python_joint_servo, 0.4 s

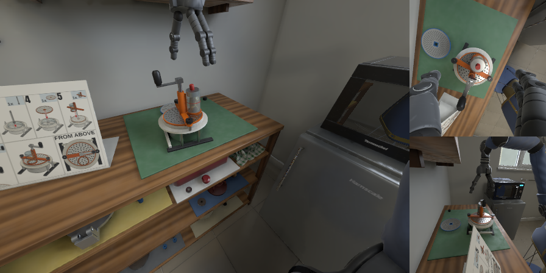R joints 157 13 -132 93 -73 61 -62, 684 -74 324, 1 -3 -100, -81 -59 1, 152, tips 0 -92 177, 15 91 178, -15 90 178. Torso joints 399. Base. Camera 140 -19 388, 78 -16 -61, -20 -98 0
arm.servo_j([2.744, 0.225, -2.297, 1.628, -1.280, 1.072, -1.090])
arm.gripper.move(0.152)
arm.move_thumb(0.000, -0.092, 0.177)
arm.move_index(0.015, 0.091, 0.178)
arm.move_middle(-0.015, 0.090, 0.178)
torso.move(0.399)
base.move(0.000, 0.000, 0.000)

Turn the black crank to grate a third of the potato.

arm.servo_j([2.733, 0.365, -2.164, 1.750, -1.198, 0.920, -1.516])
